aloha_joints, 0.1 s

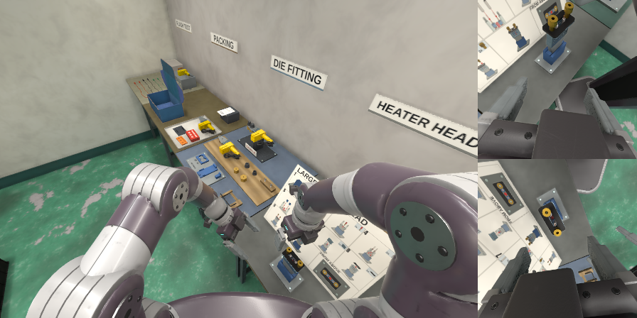R joints -6 -7 17 136 1 33 167, 287 -161 237, 2 2 -100, -32 95 1, 94. L joints -14 6 63 84 57 54 -147, 316 -32 151, -29 -63 -72, -91 42 0, 94. Torso joints 735. Base. Camera 24 1 816, 73 1 -69, 1 -100 0
[-0.243, 0.109, 1.104, 1.465, 1.003, 0.945, -2.569, 1.00, -0.110, -0.123, 0.296, 2.375, 0.024, 0.569, 2.909, 1.00, 0.735, 0.000, 0.000, 0.000]

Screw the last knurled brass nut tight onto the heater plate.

[-0.243, 0.109, 1.104, 1.465, 1.003, 0.944, -2.569, 1.00, -0.108, -0.146, 0.258, 2.359, 0.024, 0.655, 2.908, 1.00, 0.735, 0.000, 0.000, 0.000]
